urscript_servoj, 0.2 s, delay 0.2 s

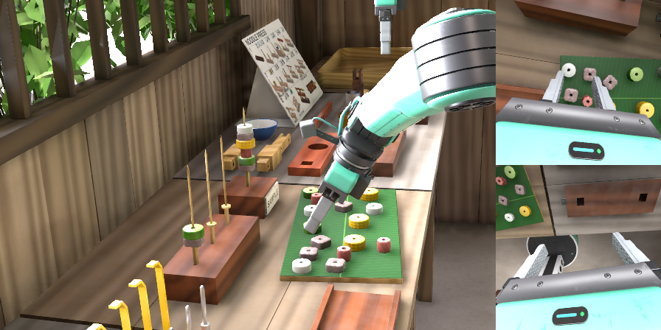R joints 104 72 -85 117 -78 104 -134, 471 -381 309, 0 0 -100, 0 -100 0, 110. L joints 101 40 -121 117 53 -58 -95, 591 158 103, 50 -6 -87, -12 -99 0, 46. Torso joints 593. Camera 476 1330 608, 18 -93 -32, -98 -17 -6
servoj([1.8083, 1.2646, -1.4900, 2.0430, -1.3643, 1.8102, -2.3348]) # right
rq_move(0) # right
servoj([1.7542, 0.6932, -2.1049, 2.0485, 0.9188, -1.0199, -1.6507]) # left
rq_move(147) # left
set_torso([0.593])

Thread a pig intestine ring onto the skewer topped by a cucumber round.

servoj([1.6767, 0.5960, -2.0827, 2.2252, 0.7959, -1.1993, -1.3972]) # left
